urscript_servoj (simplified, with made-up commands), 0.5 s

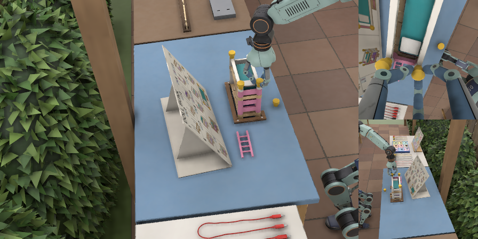R joints 23 17 98 5 55 169, 435 -185 182, 0 0 -100, -97 25 0, 21, tips 0 -19 146, 16 10 146, -15 9 146. Torso joints 196. Base. Camera 720 925 1164, 1 -70 -71, -99 8 -10
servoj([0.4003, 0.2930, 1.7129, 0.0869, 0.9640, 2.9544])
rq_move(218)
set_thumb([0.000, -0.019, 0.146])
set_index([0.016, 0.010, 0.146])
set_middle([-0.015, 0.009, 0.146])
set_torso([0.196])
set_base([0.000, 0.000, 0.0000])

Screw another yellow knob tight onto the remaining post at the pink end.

servoj([0.4022, 0.2947, 1.7086, 0.0887, 0.9677, 2.5435])
rq_move(206)
set_thumb([0.000, -0.023, 0.146])
set_index([0.019, 0.012, 0.146])
set_middle([-0.018, 0.011, 0.146])
